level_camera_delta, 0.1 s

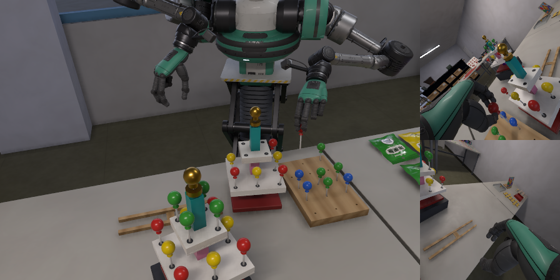R -126 431 860, 5 100 -7, -84 0 -54, 45, tips 15 17 125, 23 77 125, 7 77 125, -10 41 66, -22 39 59. L 239 525 827, -12 94 -33, 37 35 86, 18, tips 15 -28 124, 25 -61 125, 6 -60 125, -10 -42 56, -22 -42 51. Base. Camera 754, -3 56 83, 100 6 0

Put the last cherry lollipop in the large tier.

R500500500500500500499t500500500i500500500m500500500r500500500l500500500 L462483529500503500486t502485496i498508497m500506498r500500500l501501500 B500500500
